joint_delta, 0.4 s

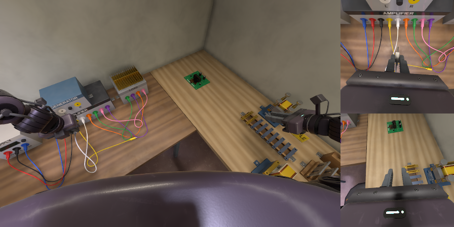R joints 18 122 -71 119 12 18 82, 388 -454 987, 65 31 -70, 43 -90 0, 24. L joints 85 93 -97 125 -69 -21 144, 384 400 950, 27 12 -96, 42 -91 0, 12. Torso joints 780. Base. Camera 122 -5 1476, 53 -3 -85, -6 -100 0

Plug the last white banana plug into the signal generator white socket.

L467518489436652411421488 B500500500
